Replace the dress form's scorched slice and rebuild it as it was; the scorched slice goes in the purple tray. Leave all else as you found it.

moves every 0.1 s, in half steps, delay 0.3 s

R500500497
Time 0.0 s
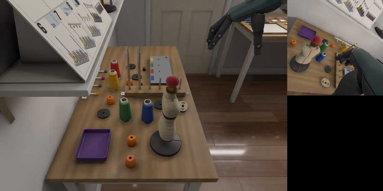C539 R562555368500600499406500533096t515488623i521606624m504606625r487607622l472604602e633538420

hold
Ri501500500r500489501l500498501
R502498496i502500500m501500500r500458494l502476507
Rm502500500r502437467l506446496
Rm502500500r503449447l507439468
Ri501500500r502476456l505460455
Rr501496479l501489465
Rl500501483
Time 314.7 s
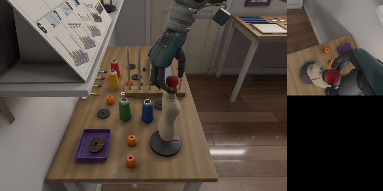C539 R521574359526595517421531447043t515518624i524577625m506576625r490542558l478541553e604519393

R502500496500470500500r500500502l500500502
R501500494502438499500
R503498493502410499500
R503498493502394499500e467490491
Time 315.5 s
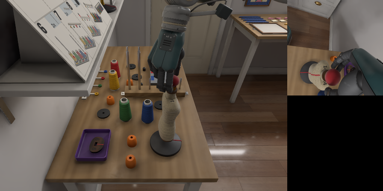C539 R521574359515595527454531417044t515517624i524577625m506577625r490540566l478539559e598519392

R505498497502382499500
R506498498502384499500
R506498498502384499500
R506498501500382497500e479494491
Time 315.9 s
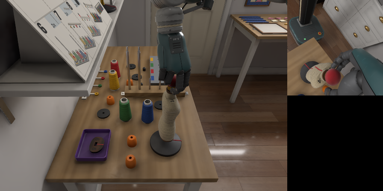C539 R521574359487595528539531413044t515517624i524577625m506577625r490540566l478539559e591518390

R506498501500382497500
R504500499502384499500
R503500500500384500500e503498500
R501498502500382500500
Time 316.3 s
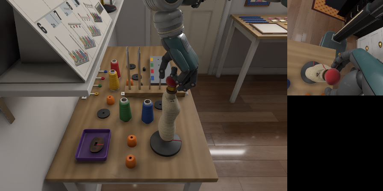C539 R521574358470595510590531470044t515517624i524577625m506577625r490540566l478539559e586517388

R501496502502382499500
R501498502502382499500
R500498500502384499500e531506512
R500498500500384500500
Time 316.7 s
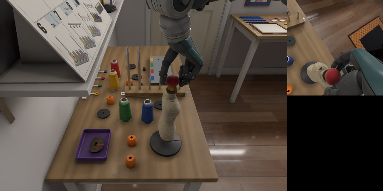C539 R522574358472595485583532545044t515517624i524577625m506577625r490540566l478539559e586516388

R499498498500382500500
R497498500502382499500
R497498500502382499500e544514513
R498500497502382499500
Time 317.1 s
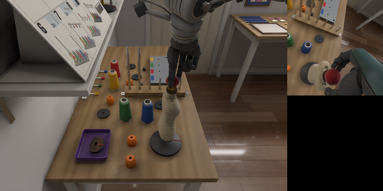C539 R522574358489595471533531589044t515517624i524577625m506577625r490540566l478539559e592517390

R499498496500382500500
R499500496500384500500
R498498497500384500500
R497498495502384499500
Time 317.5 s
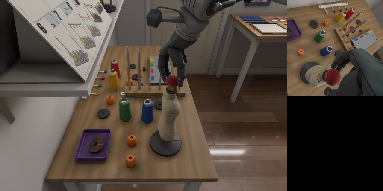C539 R522574359517595474448531580044t515517624i524577625m506577625r490540566l478539559e600521393

R499498496501396502500e511506502
R501500494501414502500
R502498496501446502500
hold
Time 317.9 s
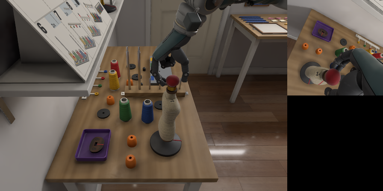C539 R522574359531595495407531517044t515517624i524577625m506577625r490540566l478539559e604525394

R502498499500496500500
hold
hold
Rt500502500i500498500m500498500
